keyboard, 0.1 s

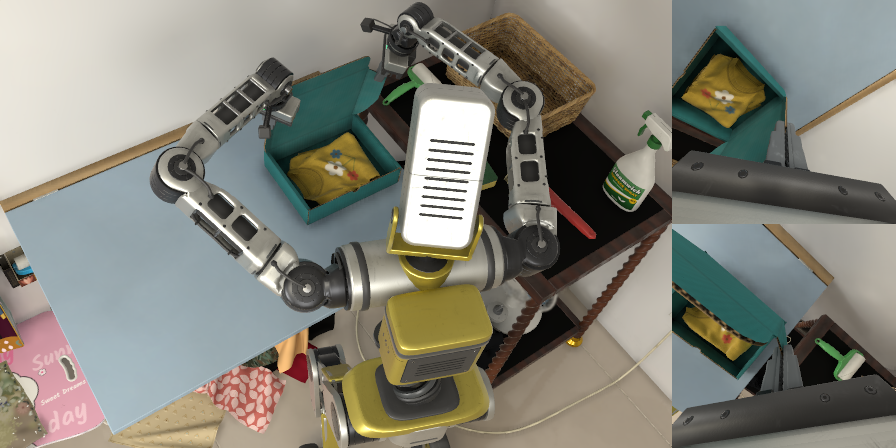R 187 1226 1269, -25 95 18, 8 -17 98, 2. L -65 1227 1104, -6 95 30, -93 -16 33, 2. Base. Camera 1460, 6 82 56, 100 -7 0

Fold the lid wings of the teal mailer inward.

R> a1 s1 k1 e4 L> d1 w1 q4 l1 x2
